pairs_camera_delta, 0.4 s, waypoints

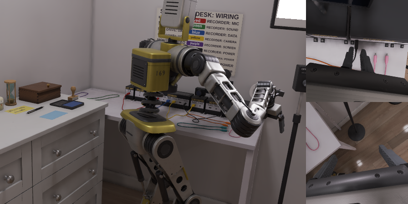R 523 107 1516, 28 79 54, 66 25 -71, 110. L 433 17 2022, 15 79 60, 85 20 -48, 19. Base. Camera 1346, 8 -96 -26

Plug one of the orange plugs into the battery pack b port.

R: position x=+0 y=+0 z=+0 rotation rx=-0.2 ry=+0.1 rz=-0.1 | L: position x=-3 y=-12 z=-20 rotation rx=-1.4 ry=+16.2 rz=+4.8 grip=+3
